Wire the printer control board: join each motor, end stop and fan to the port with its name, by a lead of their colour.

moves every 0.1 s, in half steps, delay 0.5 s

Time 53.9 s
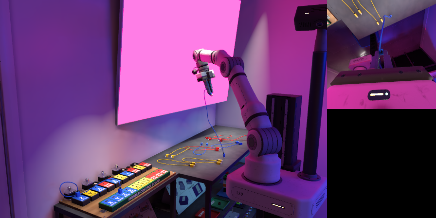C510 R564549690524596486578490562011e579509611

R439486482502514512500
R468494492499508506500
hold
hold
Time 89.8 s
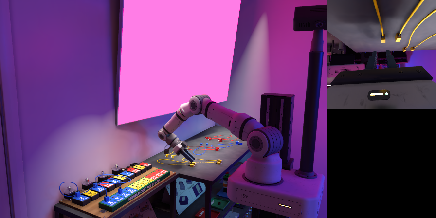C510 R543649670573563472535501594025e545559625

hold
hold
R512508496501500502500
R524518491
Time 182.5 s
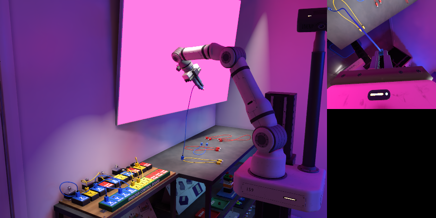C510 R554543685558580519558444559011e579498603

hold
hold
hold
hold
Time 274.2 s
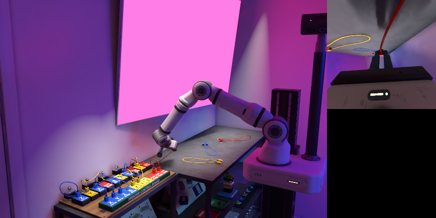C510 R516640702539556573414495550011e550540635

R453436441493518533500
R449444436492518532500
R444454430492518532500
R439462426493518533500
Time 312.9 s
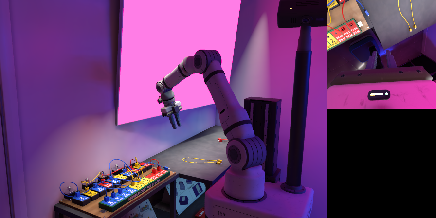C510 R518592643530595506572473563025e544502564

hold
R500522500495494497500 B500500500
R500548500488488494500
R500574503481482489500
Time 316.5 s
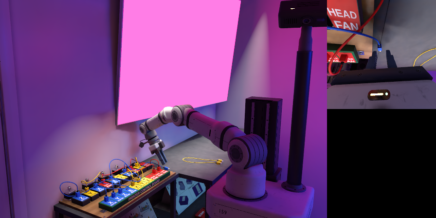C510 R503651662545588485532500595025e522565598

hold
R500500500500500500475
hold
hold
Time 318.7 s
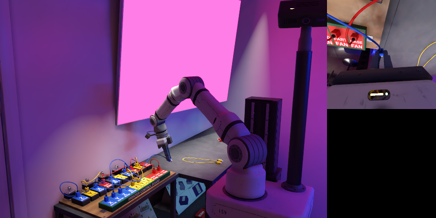C510 R507639650526596495522499597011e532529587

R475466428493470523500
R470476427492470525500
R466484425492470525500
R463490425489470524500
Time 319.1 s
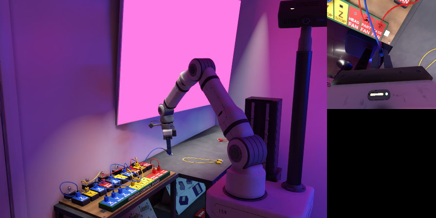C510 R507624635506600495502504600011e541510574

R459494426487472523500
R458498428487472523500
R455500428489470524500
R455502431487472526500
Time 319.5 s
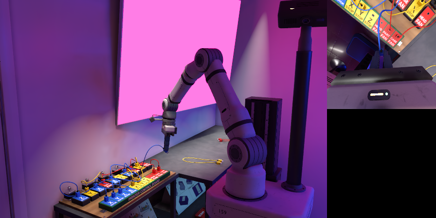C510 R502617620489599491479507597011e546500563

R454504432487472526500
R449508436487472526500
R445512441487472526500
R440516451486472524500
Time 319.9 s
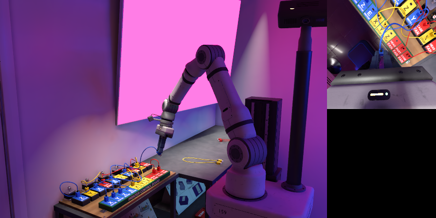C510 R493616604476595479457509590011e546498558

R435522460483472524500
R429534472481474521500
R429548485479476519500
R440570492482478517500
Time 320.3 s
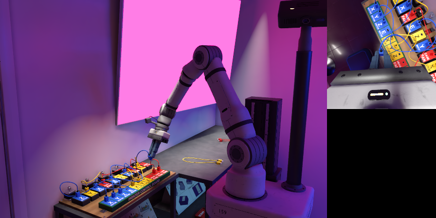C510 R483617589465587465437506578011e543499558

R455586495488484514500
R475580497
R492562499498498504500
R500532500
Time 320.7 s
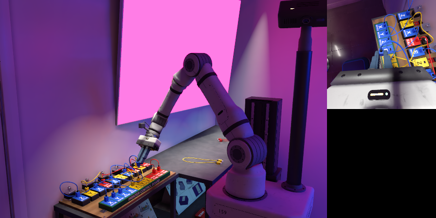C510 R469622580460575447422503563011e532508565

R501510502
hold
hold
R500500500
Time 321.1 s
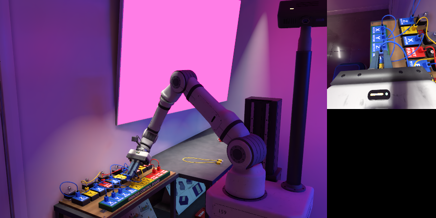C510 R458638579460565436415500553011e520525575

hold
R493502498
R482508497498502501500
R480516498
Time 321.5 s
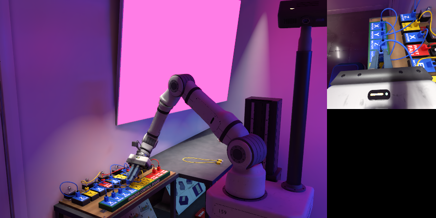C510 R459642579460565435415500552011e519528577

R490520500
R500516500
R507508502
R507504502
hold
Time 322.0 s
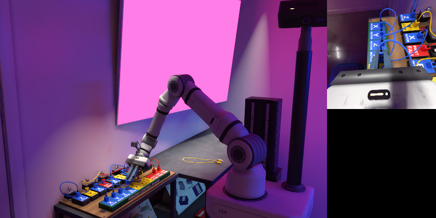C510 R457643579459565435415500553011e518529577

R500504500
R500508500
R500514500
R499518498
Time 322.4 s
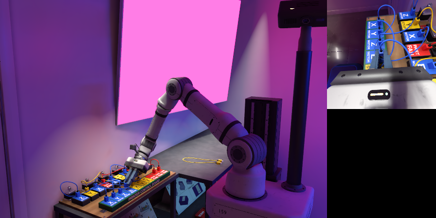C510 R456646579459564435415500553011e516532578

R499522498
R499526498
R499528498
R497530500
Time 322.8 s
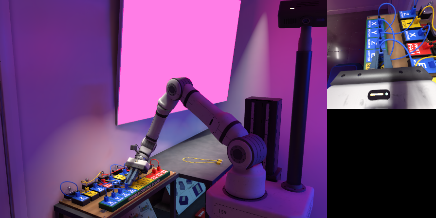C510 R457647579459564435415500553011e516533578

R499526498
hold
hold
R499512498
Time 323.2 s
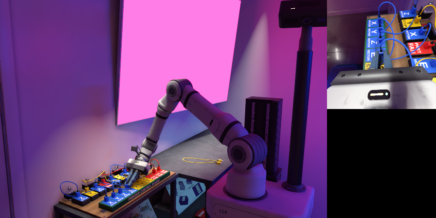C510 R457648579458563434415499553011e516534579

R500500500
R500498500
hold
hold
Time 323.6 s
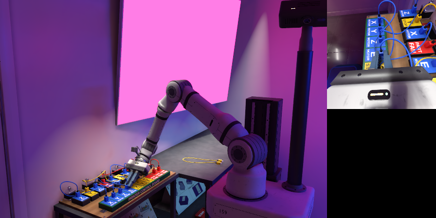C510 R457649579458562434415499553011e516535580

R500498500500500500514
hold
hold
hold
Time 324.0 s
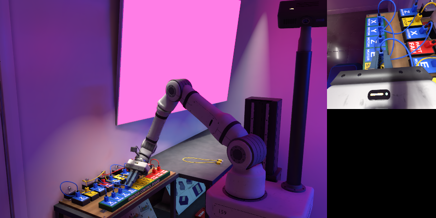C510 R457649579459564435415500553011e516534579

hold
hold
R503488507500502500500
R508468517500504500500
R515444529500508500500
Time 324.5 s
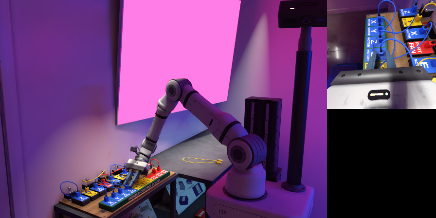C510 R457649579459565435415500553025e516533578

R523422538501512502500
R526420538500516500500
R522434531498518497500
R520448525493522495500
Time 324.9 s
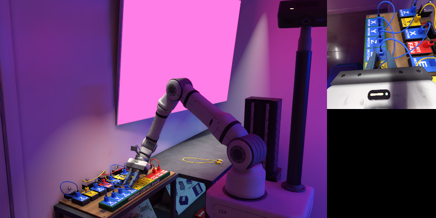C510 R457647580459564436416500554025e516533579

R520452528492524493500
R526450536494528492500
R529450546494532492500
R532456556495534491500
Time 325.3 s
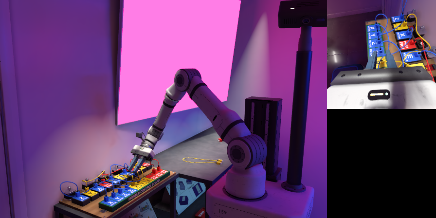C510 R462630589452565441423500564025e527520576

R534462565497534490500
R536470574498534488500
R536480581498534488500
R539488587501534489500
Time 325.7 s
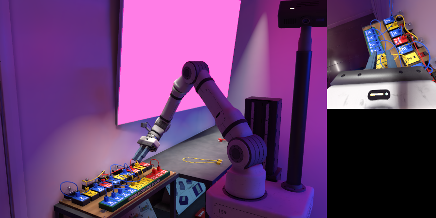C510 R467621595444565448436506576025e533514575

R539494594504534486500
R540500598506534488500
R541506603506534488500
R541510606507534487500
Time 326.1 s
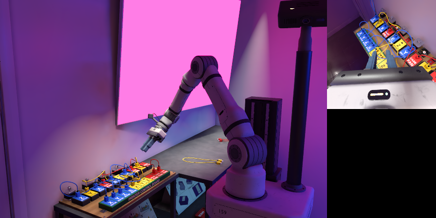C510 R474613610438568461458512590025e542508573

R542512604508532488500
R541512603508532491500
R541510603508532491500
R537508591508530491500
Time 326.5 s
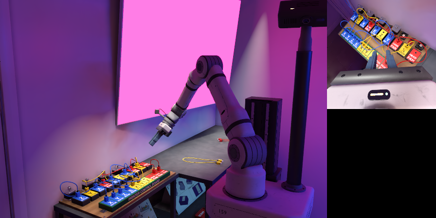C510 R483612630436574479483513598025e548508576

R528506570508522494500
R517504543506514498500
R507502518
hold
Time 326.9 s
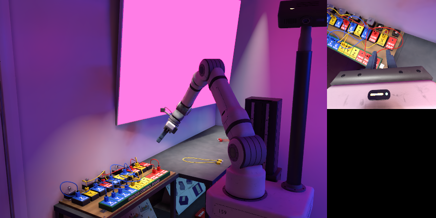C510 R493615653440580498508508599025e552512582

hold
hold
hold
R499498498
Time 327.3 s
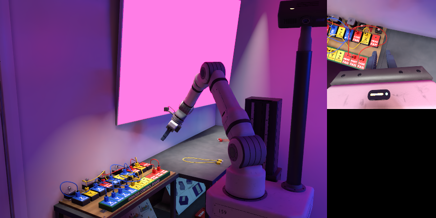C510 R498616666443582510522503597025e554515586

hold
hold
R499500498
hold
hold
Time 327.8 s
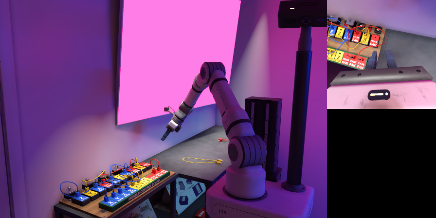C510 R498616666443582510523503597025e554515586

B502500500
B507500499
B515500499
B523500497
B530500496
B537500494
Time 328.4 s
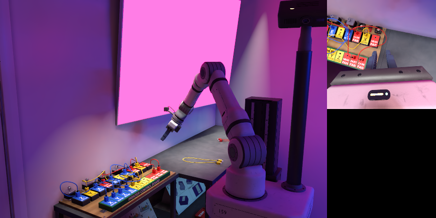C510 R498616666443582510522503597025e554515586

B543499492
B549499490
B555499490
B559500490
